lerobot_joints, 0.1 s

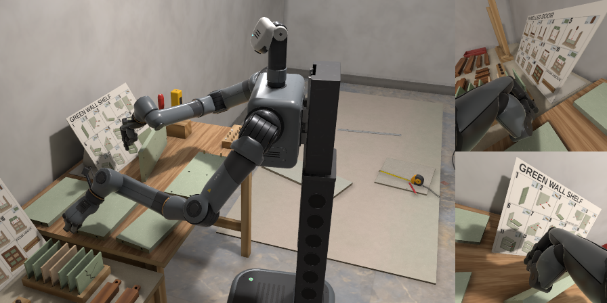R joints 51 33 -53 96 25 -97 98, 645 -95 141, 5 12 -99, 78 -63 -4, 0, tips 24 44 81, 24 48 124, 6 44 75, -13 40 67. L joints 28 31 -27 79 0 -71 110, 707 322 53, 44 -19 -88, -35 -94 2, 0, tips 23 -44 81, 23 -47 124, 6 -44 75, -13 -40 67. Torso joints 618. Base. Camera -96 1562 1092, 17 -86 -48, -98 -19 -1
{"right_j1.pos": 50.7, "right_j2.pos": 33.1, "right_j3.pos": -52.6, "right_j4.pos": 95.9, "right_j5.pos": 24.8, "right_j6.pos": -96.9, "right_j7.pos": 98.0, "right_grip.pos": 0, "right_thumb_x.pos": 23.9, "right_thumb_y.pos": 44.0, "right_thumb_z.pos": 80.6, "right_index_x.pos": 23.5, "right_index_y.pos": 47.9, "right_index_z.pos": 124.1, "right_middle_x.pos": 5.6, "right_middle_y.pos": 43.9, "right_middle_z.pos": 75.2, "right_ring_x.pos": -13.1, "right_ring_y.pos": 40.0, "right_ring_z.pos": 67.1, "left_j1.pos": 27.6, "left_j2.pos": 31.3, "left_j3.pos": -27.1, "left_j4.pos": 79.4, "left_j5.pos": -0.3, "left_j6.pos": -71.4, "left_j7.pos": 110.5, "left_grip.pos": 0, "left_thumb_x.pos": 23.2, "left_thumb_y.pos": -43.7, "left_thumb_z.pos": 80.7, "left_index_x.pos": 23.5, "left_index_y.pos": -47.2, "left_index_z.pos": 123.8, "left_middle_x.pos": 5.6, "left_middle_y.pos": -43.9, "left_middle_z.pos": 74.9, "left_ring_x.pos": -13.1, "left_ring_y.pos": -40.0, "left_ring_z.pos": 66.7, "t1.pos": 618.0, "forward.pos": 0.0, "left.pos": 0.0, "turn_left.pos": 0.0}

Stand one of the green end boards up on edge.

{"right_j1.pos": 54.1, "right_j2.pos": 25.7, "right_j3.pos": -53.5, "right_j4.pos": 85.8, "right_j5.pos": 28.5, "right_j6.pos": -95.7, "right_j7.pos": 96.4, "right_grip.pos": 0, "right_thumb_x.pos": 23.9, "right_thumb_y.pos": 44.4, "right_thumb_z.pos": 80.7, "right_index_x.pos": 23.5, "right_index_y.pos": 46.4, "right_index_z.pos": 123.8, "right_middle_x.pos": 5.6, "right_middle_y.pos": 43.9, "right_middle_z.pos": 75.8, "right_ring_x.pos": -13.1, "right_ring_y.pos": 40.0, "right_ring_z.pos": 67.0, "left_j1.pos": 27.8, "left_j2.pos": 29.7, "left_j3.pos": -27.6, "left_j4.pos": 77.2, "left_j5.pos": -2.4, "left_j6.pos": -70.6, "left_j7.pos": 113.7, "left_grip.pos": 0, "left_thumb_x.pos": 23.2, "left_thumb_y.pos": -44.3, "left_thumb_z.pos": 80.8, "left_index_x.pos": 23.5, "left_index_y.pos": -46.3, "left_index_z.pos": 123.6, "left_middle_x.pos": 5.6, "left_middle_y.pos": -43.9, "left_middle_z.pos": 74.9, "left_ring_x.pos": -13.0, "left_ring_y.pos": -40.0, "left_ring_z.pos": 66.6, "t1.pos": 618.0, "forward.pos": 0.0, "left.pos": 0.0, "turn_left.pos": 0.0}
